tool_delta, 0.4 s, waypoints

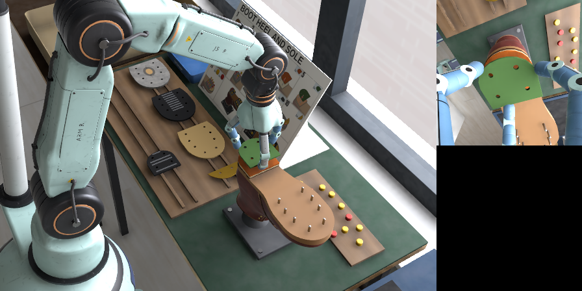R 92 906 871, 1 100 0, 94 -1 -34, 74, tips 0 -45 147, 39 22 146, -39 22 146. Base. Camera 1947, 0 72 70, 100 -1 0

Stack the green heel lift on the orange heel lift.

R500500510500499500485t500510499i490494498m510493498 B500500500
